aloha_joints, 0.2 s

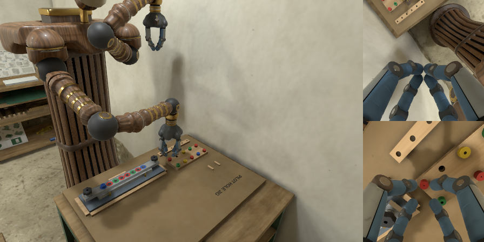R joints 15 76 -100 107 74 -85 103, 524 96 101, -1 -1 -100, 99 -16 0, 40, tips 0 -30 179, 30 0 179, 0 30 179, -30 -1 179. L joints -62 107 30 135 -148 -112 -6, 289 254 621, 0 0 -100, 0 -100 0, 10, tips 0 14 179, 14 0 178, 0 -15 179, -14 0 178. Torso joints 415. Base. Camera 1169 -782 867, -49 74 -46, 82 57 4
[-1.074, 1.864, 0.532, 2.358, -2.587, -1.956, -0.099, 0.05, 0.000, 0.014, 0.179, 0.014, 0.000, 0.178, 0.000, -0.015, 0.179, -0.014, 0.000, 0.178, 0.259, 1.328, -1.752, 1.859, 1.288, -1.483, 1.798, 0.21, 0.000, -0.030, 0.179, 0.030, 0.000, 0.179, 0.000, 0.030, 0.179, -0.030, -0.001, 0.179, 0.415, 0.000, 0.000, 0.000]

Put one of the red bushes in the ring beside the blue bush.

[-1.074, 1.865, 0.532, 2.357, -2.588, -1.957, -0.099, 0.05, 0.000, 0.014, 0.179, 0.015, 0.000, 0.179, 0.000, -0.015, 0.179, -0.015, 0.000, 0.179, 0.260, 1.302, -1.774, 1.845, 1.249, -1.459, 1.832, 0.21, 0.000, -0.030, 0.179, 0.030, 0.000, 0.179, 0.000, 0.031, 0.179, -0.030, -0.001, 0.179, 0.415, 0.000, 0.000, 0.000]
